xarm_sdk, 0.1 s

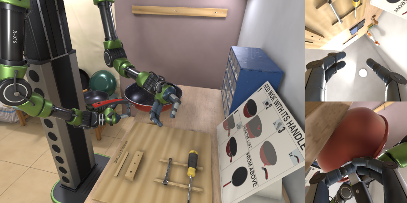R 295 39 941, 50 77 40, -81 24 54, 0, tips 0 -7 130, 12 1 128, -12 9 131. L 560 -212 1068, 28 -91 -30, 76 2 65, 45, tips 0 32 145, 12 -31 147, -12 -31 146. Base. Camera 699 -742 1439, -29 82 -49, 94 34 2
right.set_servo_cartesian([295.2, 38.8, 941.2, 53.4, 48.0, 118.4])
right.set_gripper_position(0)
right.move_thumb(0.0, -7.0, 129.7)
right.move_index(11.5, 1.5, 128.4)
right.move_middle(-11.5, 8.7, 131.2)
left.set_servo_cartesian([560.5, -212.4, 1067.7, 115.2, 44.3, 35.4])
left.set_gripper_position(306)
left.move_thumb(0.0, 31.8, 145.2)
left.move_index(11.5, -30.6, 146.5)
left.move_middle(-11.5, -30.8, 146.2)
base.move(0.0, 0.0, 0.0)

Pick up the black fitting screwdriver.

right.set_servo_cartesian([295.6, 38.9, 941.4, 53.5, 48.0, 118.4])
right.move_thumb(0.0, 0.0, 125.2)
right.move_index(11.5, 0.9, 127.9)
right.move_middle(-11.5, -1.3, 125.2)
left.set_servo_cartesian([591.4, -258.7, 1041.7, 135.0, 45.0, 58.9])
left.set_gripper_position(309)
left.move_thumb(0.0, 31.7, 144.8)
left.move_index(11.5, -30.4, 146.8)
left.move_middle(-11.5, -31.7, 146.4)
base.move(-0.1, 0.0, 0.0)
